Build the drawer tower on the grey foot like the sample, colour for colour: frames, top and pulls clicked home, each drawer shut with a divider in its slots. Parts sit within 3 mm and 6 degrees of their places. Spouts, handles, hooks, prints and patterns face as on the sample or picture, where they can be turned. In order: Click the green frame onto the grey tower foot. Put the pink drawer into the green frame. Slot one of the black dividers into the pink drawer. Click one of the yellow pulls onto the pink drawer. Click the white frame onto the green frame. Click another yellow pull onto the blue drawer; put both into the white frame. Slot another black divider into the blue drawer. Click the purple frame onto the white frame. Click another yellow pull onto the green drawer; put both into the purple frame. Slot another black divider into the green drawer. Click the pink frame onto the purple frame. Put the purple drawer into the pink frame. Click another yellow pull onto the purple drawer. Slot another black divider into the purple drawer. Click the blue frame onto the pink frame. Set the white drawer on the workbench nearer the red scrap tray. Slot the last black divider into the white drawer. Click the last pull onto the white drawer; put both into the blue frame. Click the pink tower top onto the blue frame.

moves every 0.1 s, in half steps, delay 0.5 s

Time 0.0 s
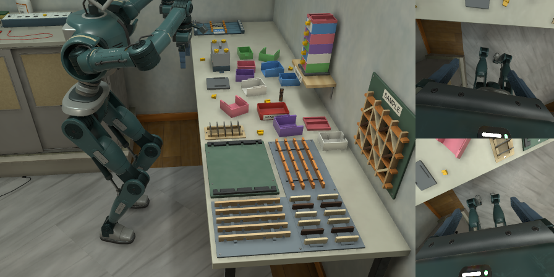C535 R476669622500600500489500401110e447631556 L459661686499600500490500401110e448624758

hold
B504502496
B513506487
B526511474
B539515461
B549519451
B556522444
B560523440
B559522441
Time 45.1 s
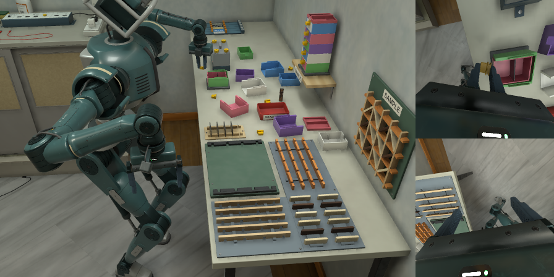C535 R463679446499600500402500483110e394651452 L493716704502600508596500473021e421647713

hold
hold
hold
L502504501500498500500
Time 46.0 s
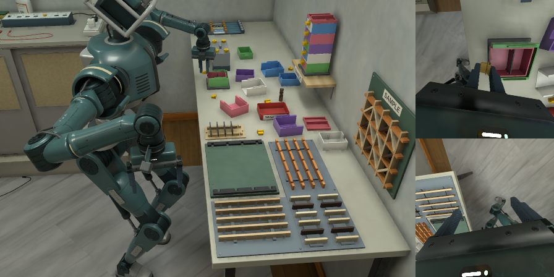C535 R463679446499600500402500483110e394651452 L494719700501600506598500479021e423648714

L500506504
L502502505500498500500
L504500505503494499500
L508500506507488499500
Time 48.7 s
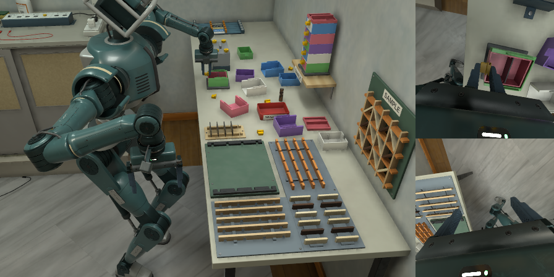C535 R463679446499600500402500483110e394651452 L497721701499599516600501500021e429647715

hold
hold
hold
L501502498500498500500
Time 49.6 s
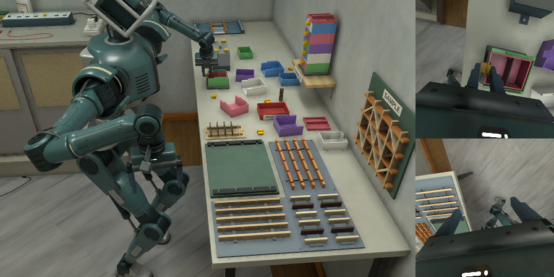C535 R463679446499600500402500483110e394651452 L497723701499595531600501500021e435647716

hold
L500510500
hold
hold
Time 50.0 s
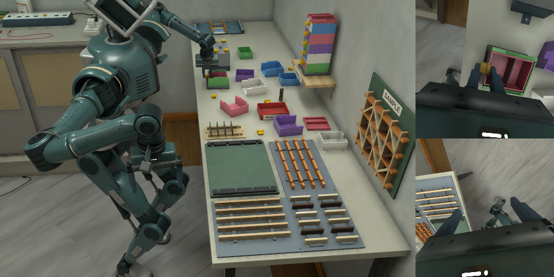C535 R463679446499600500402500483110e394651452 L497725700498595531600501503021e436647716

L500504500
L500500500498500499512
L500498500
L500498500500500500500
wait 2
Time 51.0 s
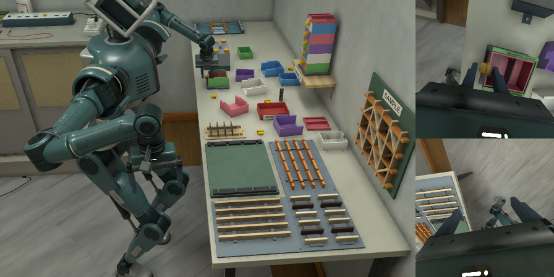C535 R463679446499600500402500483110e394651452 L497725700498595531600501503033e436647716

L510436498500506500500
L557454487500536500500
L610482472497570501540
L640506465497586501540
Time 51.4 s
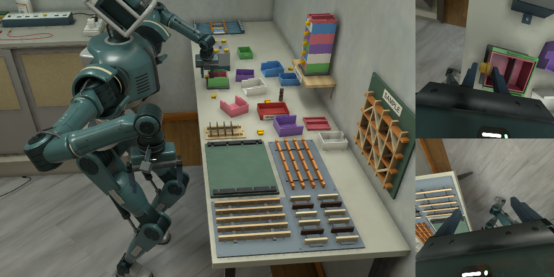C535 R463679446499600500402500483110e394651452 L498723701498595531600501503033e435646716

L643512465497590501540
L639516463498590499540
L640518461496590498540
L638518462497588501540
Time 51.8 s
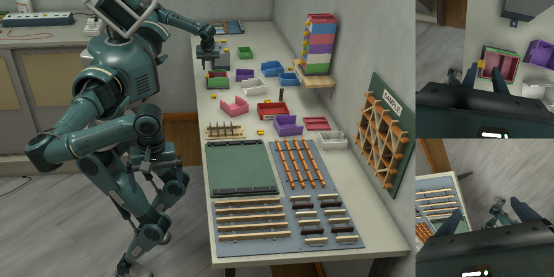C535 R462679446500600500402500483110e394651452 L505712699504595530599501486033e440648716

L627516465499582502535e590516471
L594514472500562500500e568510475
L559510483499538497500e541504483
L526508493501518498500e518502491
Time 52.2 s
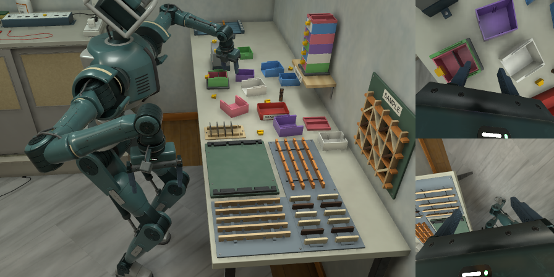C535 R463679446500600500402500483110e394651452 L531715692517596522576501435064e456651715

L509506500
L502504501500500500500
hold
hold
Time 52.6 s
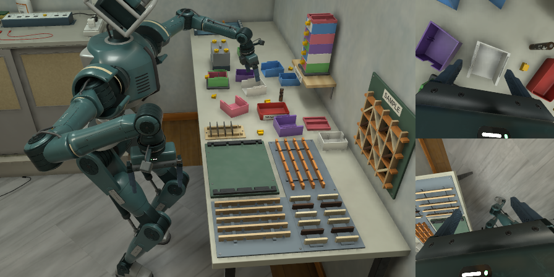C535 R463679446499600500402499483110e394651452 L557718684524597507527500404105e476655708

hold
L499510502
L497520501
L498530499
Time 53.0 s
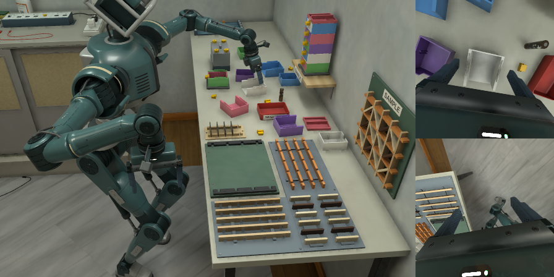C535 R463679446499600500402500483110e394650452 L559719684525597505522500403108e477655707

L499536497502500501500
L500542500
L500542500
L500534500
L500522500
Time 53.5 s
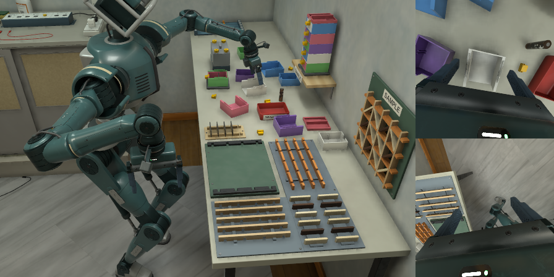C535 R463679446499600500402500483110e394651452 L559722684525597506523500403108e477656707

L500514500
L500508500
hold
hold
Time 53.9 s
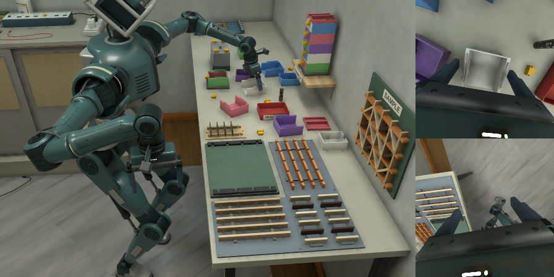C535 R463679446499600500402500483110e394651452 L559730684524597506523501403108e479657706

L500500500500500500478
hold
hold
hold
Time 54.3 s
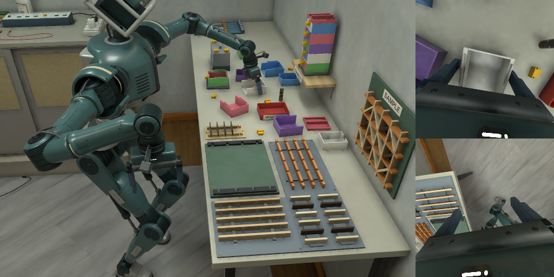C535 R463679446499600500402500483110e394651452 L559733684524597506523501403108e479658706

hold
hold
L500500500500500500493
L500500500500500500504
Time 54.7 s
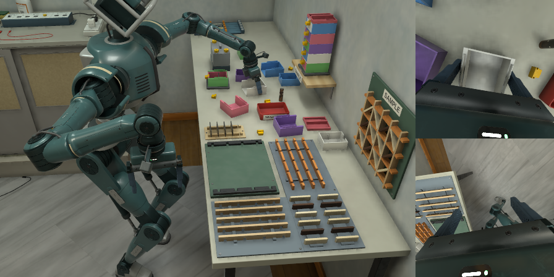C535 R463679446499600500402500483110e394651452 L559733684524597506523501403095e479658706

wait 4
L498484499
L495462502
L479434509500502500500
L457416518500506500500
L426424529500510500500
L403446539498512499500
L391470544498514499500e382480531
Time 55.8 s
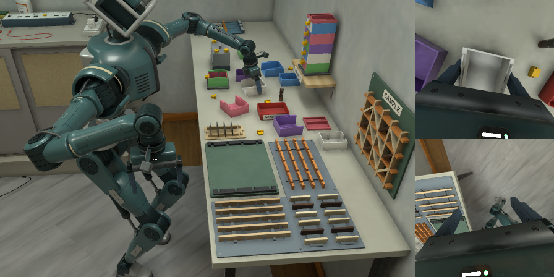C535 R463679446499600500402499483110e394651452 L559731684524597506523501403091e479658706

L386486544497514501500e374484520
L389494543499514502500e373484510
L396494543500514500500e386484498
L420496532500512500500
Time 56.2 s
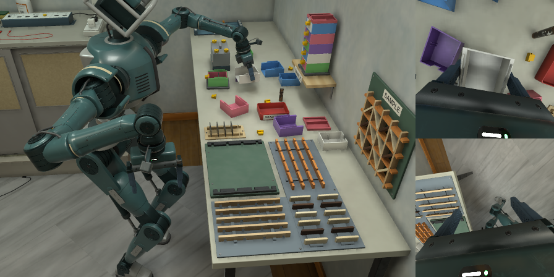C535 R463679446499600500402499483110e394651452 L545715689526597505517500401091e462652713

L449500520
L476506508499504502500
L492510503
L499508502
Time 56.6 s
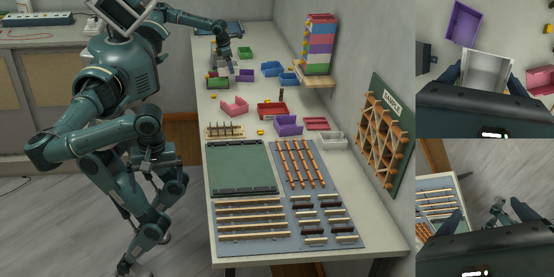C535 R463679446500600500402500483110e394650452 L522712698526597501506500400091e436648716

hold
hold
hold
hold
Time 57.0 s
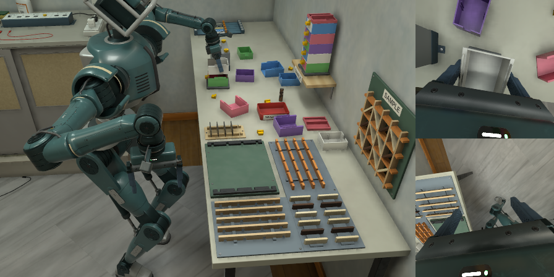C535 R463679446499600500402499483110e393650452 L515713701526597500502499400091e429647715

L501504498502500501490
L499510497502502501500
L498512499502502501500
L498512499
L500510500
L500512500
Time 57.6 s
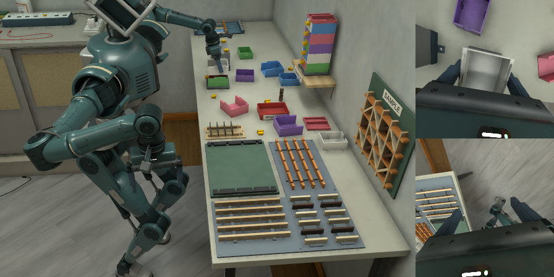C535 R463679446499600500402500483110e393650452 L515714701526597500503499400091e429647715

L500512500
L500514500
L500516500
L502522501
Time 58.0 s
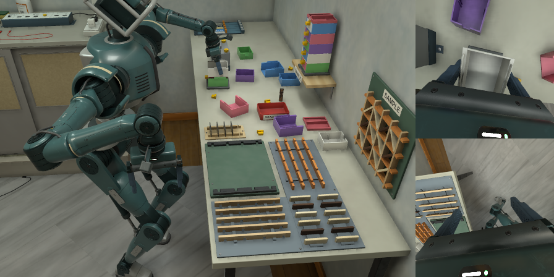C535 R463679446499600500402500483110e393650452 L515716701525597501502500400091e430647715

L502528501
L502534501
hold
hold
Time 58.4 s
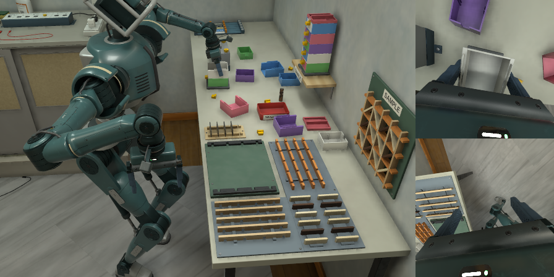C535 R462679446500600500402500483110e393650452 L515718701525597501502501400091e430647715

hold
L500518500
L498506499
L498500499
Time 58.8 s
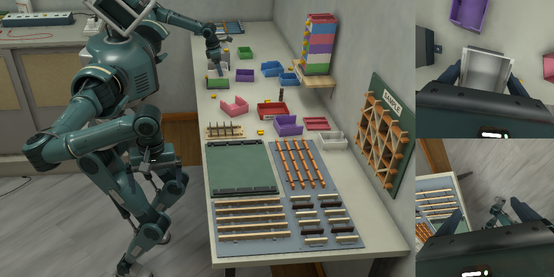C535 R462679445500600500402500483110e393650452 L515718701525597501502501400091e431647715

L498496499
hold
hold
hold
L498500499
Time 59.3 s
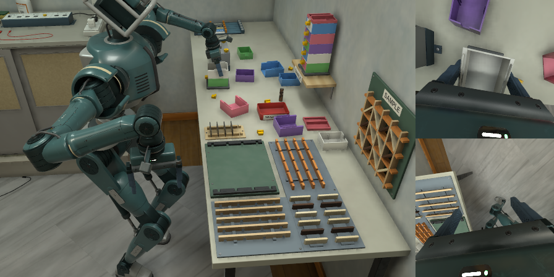C535 R463679446499600500402500483110e393650452 L515718701526597501502500400091e430647715

L498504499500500500512
hold
hold
hold
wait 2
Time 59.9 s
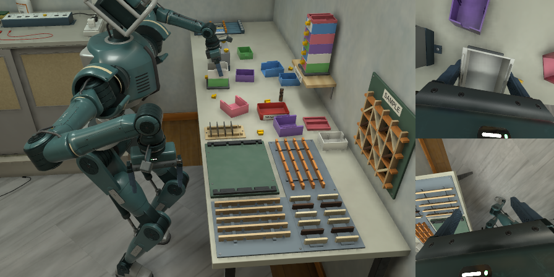C535 R463679446500600500402500483110e393650452 L515718701526597501502500400092e430646715

L500486500e498506499
L500466500e492504498
L500438500e490504497
L502422496501506503500
L522438471502532505500
L542472445502562510500
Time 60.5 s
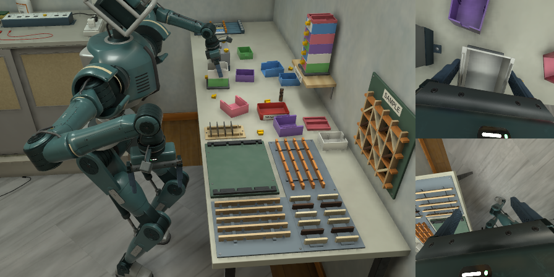C535 R463679446499600500402500483110e393650452 L515719701526597501502500400103e430646715

L544498433503578511500
L533512434503580511460
L517522437506580510460
L508528441507580508460
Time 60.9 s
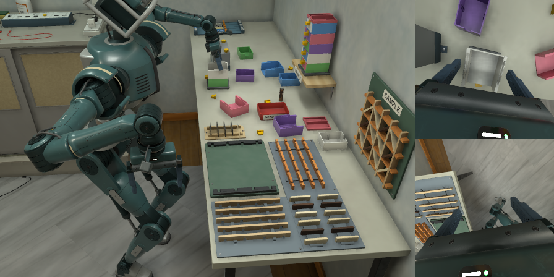C535 R463679446500600500402500483110e394651452 L515705700525597500498501400103e430647715

L495530445510580507460
L481532450510580507460
L467532455509578505465
L454532462510572503500
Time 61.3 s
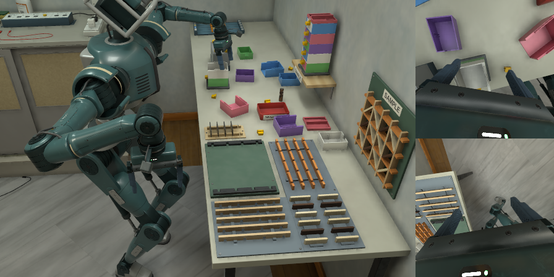C535 R463679446499600500402500483110e394651452 L522705688516598492452500412100e443648716

L440530468511568501500e486502504
L436528471509564500500
L448520479507550499500
L464516488504532500500
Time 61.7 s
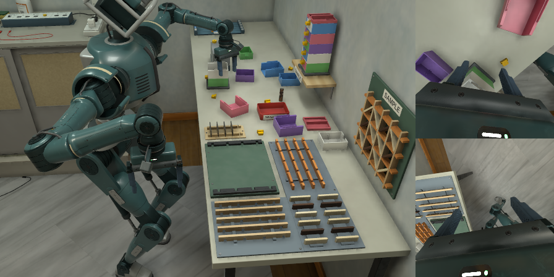C535 R463679446499600500402500483110e394651452 L522711677504600492412500453064e453649715

L480510494502514501500
L494508499
L500504500
L500502500500500500500
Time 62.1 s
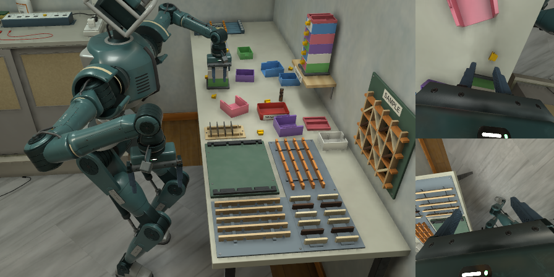C535 R463679446499600500402500483110e394651452 L511717670500600498400500501038e452650715

hold
hold
L502510501
L502522501500502500500
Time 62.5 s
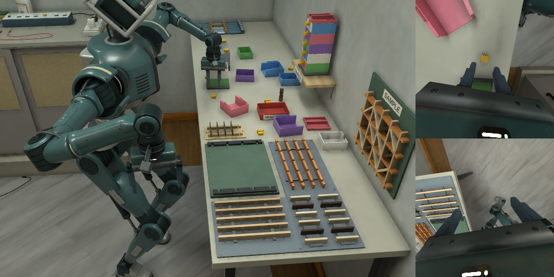C535 R463679446499600500402500483110e394651452 L506720668500600500401500516038e450649715

L500536500502504501500
L500546500
L500552500
L500550500
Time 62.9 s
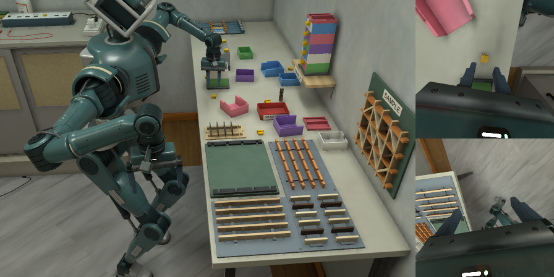C535 R463679446499600500402500483110e394651452 L505720668500600500401500516038e450649715

L500540500
L500530500500502500500
L500518500
L500510500
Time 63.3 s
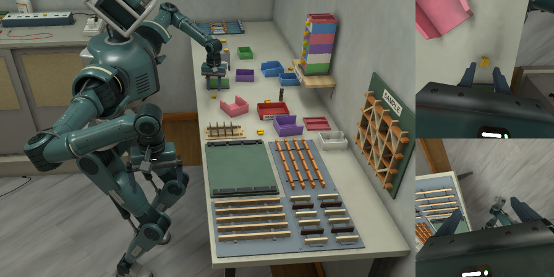C535 R463679446499600500402500483110e394651452 L506729668499600501402499518038e454649715

hold
hold
L500500500500500500478
hold
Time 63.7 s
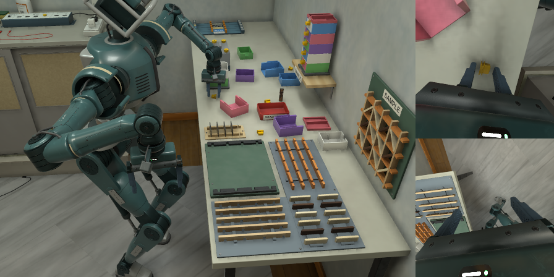C535 R463679446499600500402500483110e394651452 L506736668499600501402499519038e456650715

hold
hold
hold
hold
